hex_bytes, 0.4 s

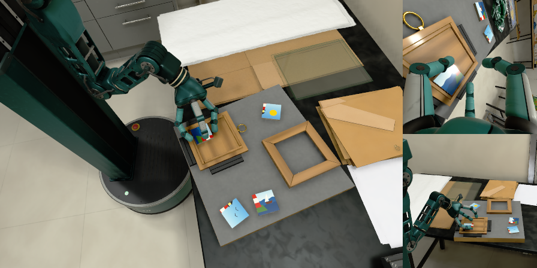R -75 606 333, 25 60 -76, -70 -43 -57, 65, tips 0 -43 153, 31 18 151, -38 22 152. Base. Camera 696, -11 87 48, 99 13 0

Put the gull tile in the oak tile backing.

A75983B3A8E589377984D8008008008128108078037FC80D800800800
